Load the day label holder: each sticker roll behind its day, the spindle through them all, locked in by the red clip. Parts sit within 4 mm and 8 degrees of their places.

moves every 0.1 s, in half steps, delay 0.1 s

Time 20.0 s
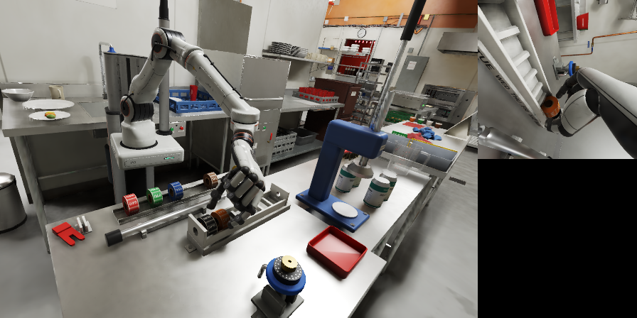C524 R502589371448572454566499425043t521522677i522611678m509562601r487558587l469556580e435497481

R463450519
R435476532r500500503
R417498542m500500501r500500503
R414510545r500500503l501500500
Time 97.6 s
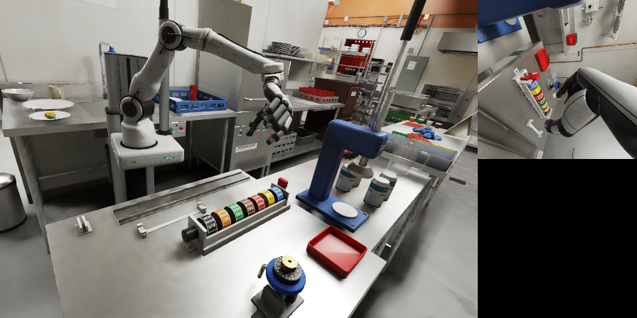C524 R526557433449571451566495425045t521521677i522612678m509562605r486557594l470555585e434490506

hold
hold
hold
hold
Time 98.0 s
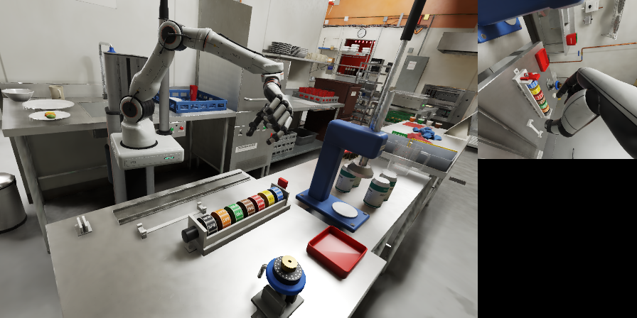C524 R526557433449571451566495425045t521521677i522612678m509562605r486557594l470555585e434490506

done
